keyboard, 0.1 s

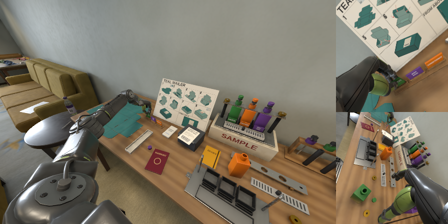R 538 301 -2, 0 100 0, -47 0 88, 96, tips 15 -12 123, 23 106 124, 6 106 125, -10 40 66, -21 39 60. L -151 484 688, 6 100 7, -66 9 -74, 0, tips 15 -39 124, 24 -53 125, 5 -53 125, -10 -40 60, -21 -39 54. Base. Head 34 35. Camera 542, 0 57 82, 100 0 0

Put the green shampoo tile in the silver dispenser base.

L> d1 r23 s1
